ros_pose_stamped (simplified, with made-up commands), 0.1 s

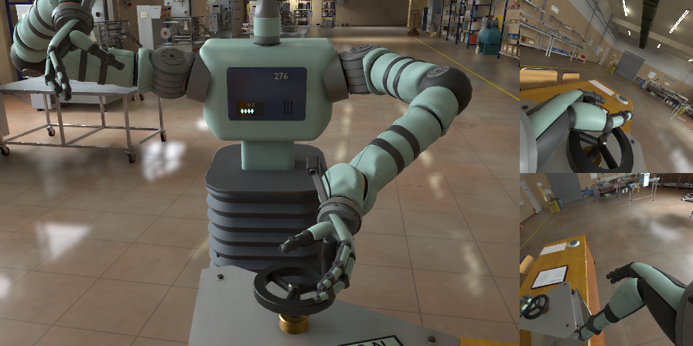R 494 -260 502, 32 70 -63, 74 -60 -30, 81, tips 13 -10 103, 18 89 104, 3 90 105. L 706 57 287, 55 -78 -29, -81 -58 0, 48, tips 45 -29 101, 20 -92 101, 3 -87 107. Camera 1241 37 601, -94 -5 -33, -5 100 -1
right_pose: {position: {x: 0.4941, y: -0.2604, z: 0.5017}, orientation: {x: -0.841, y: -0.331, z: -0.306, w: 0.298}}
right_gripper: {position: 0.0806}
right_thumb: {thumb_x: 0.0126, thumb_y: -0.0103, thumb_z: 0.1033}
right_index: {index_x: 0.0178, index_y: 0.0890, index_z: 0.1043}
right_middle: {middle_x: 0.0034, middle_y: 0.0896, middle_z: 0.1053}
left_pose: {position: {x: 0.7064, y: 0.0574, z: 0.2867}, orientation: {x: 0.715, y: -0.368, z: 0.528, w: 0.273}}
left_gripper: {position: 0.0479}
left_thumb: {thumb_x: 0.0446, thumb_y: -0.0294, thumb_z: 0.1009}
left_index: {index_x: 0.0196, index_y: -0.0924, index_z: 0.1015}
left_middle: {middle_x: 0.0034, middle_y: -0.0872, middle_z: 0.1071}

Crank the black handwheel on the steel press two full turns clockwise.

right_pose: {position: {x: 0.4940, y: -0.2606, z: 0.5013}, orientation: {x: -0.841, y: -0.331, z: -0.307, w: 0.298}}
left_pose: {position: {x: 0.7067, y: 0.0568, z: 0.2864}, orientation: {x: 0.715, y: -0.368, z: 0.528, w: 0.273}}
left_gripper: {position: 0.0232}
left_thumb: {thumb_x: 0.0446, thumb_y: -0.0884, thumb_z: 0.0619}
left_index: {index_x: 0.0216, index_y: -0.1154, index_z: 0.0865}
left_middle: {middle_x: 0.0034, middle_y: -0.1232, middle_z: 0.0911}
